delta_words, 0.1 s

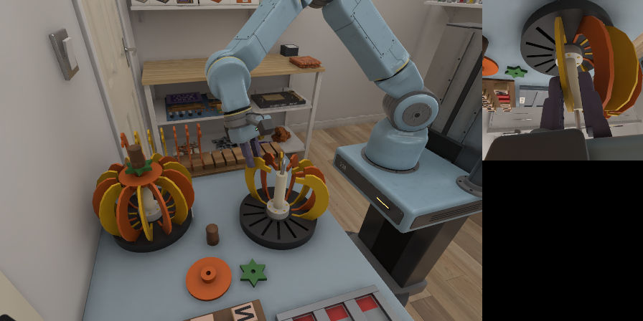R 26 331 486, 28 92 -26, 69 -1 72, 16. Camera 1311, 0 56 83, 100 -1 0

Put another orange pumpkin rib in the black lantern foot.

R left 2 up 1 near 2
